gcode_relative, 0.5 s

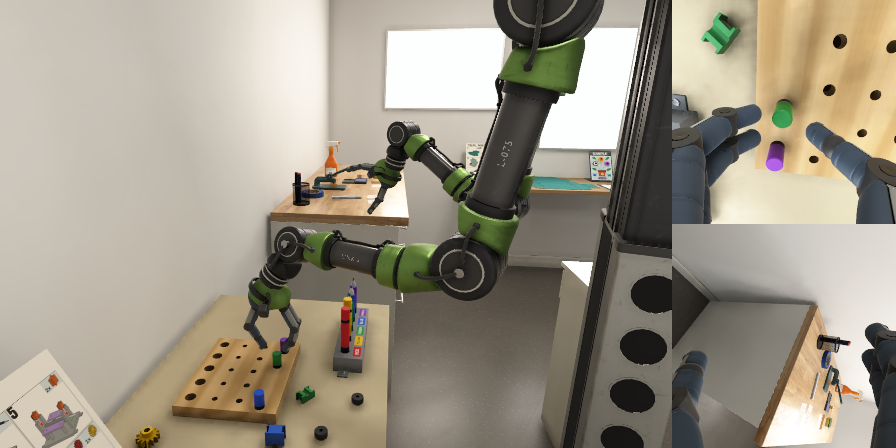R 569 -374 320, 80 -25 -54, 52 -16 84, 126, tips 0 -75 146, 12 74 147, -12 74 147. L 544 188 84, -6 -2 -100, 95 32 -6, 37, tips 0 27 145, 12 -27 147, -12 -26 146. Base. Camera 73 888 594, 40 -87 -28, -91 -42 0

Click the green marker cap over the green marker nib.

T2 G91 G1 X0.3 Y-0.7 Z-17.7 A0.0 B0.0 C0.0 S27.2
T2 M100 (thumb) 0.0 -6.7 0.1
T2 M100 (index) 0.0 8.2 0.1
T2 M100 (middle) 0.0 8.9 0.0
